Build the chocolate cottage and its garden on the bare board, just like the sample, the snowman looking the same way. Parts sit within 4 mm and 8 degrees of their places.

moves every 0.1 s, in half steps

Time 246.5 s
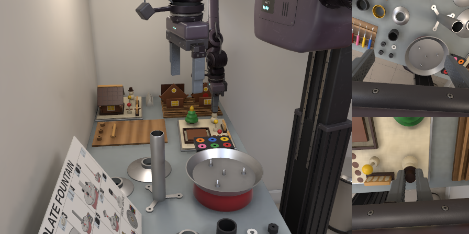C525 R542645576500600500490500600015e538513623 L507559425500600500464500593110e573471394

R502508500
R502504500
hold
hold
R502500500500500500512
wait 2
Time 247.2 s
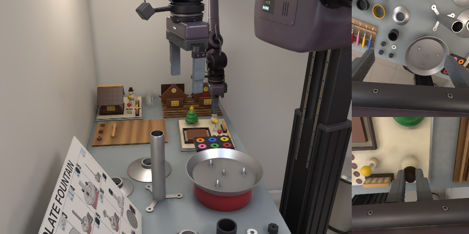C525 R542646576501600500490500600021e538514623 L508559425500600500464500593110e573471394

hold
hold
hold
R504492499
R504482499
R502470502
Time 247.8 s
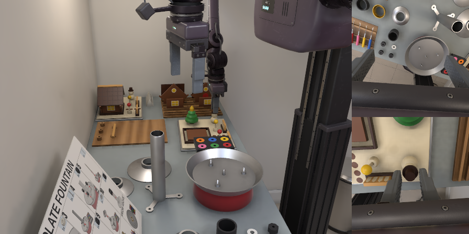C525 R543644576501600500490500600027e538513623 L507559425500600500464500593110e573471394

R502460508
R500458529500500500497
R496462560
R496472587e515428495
R495482605
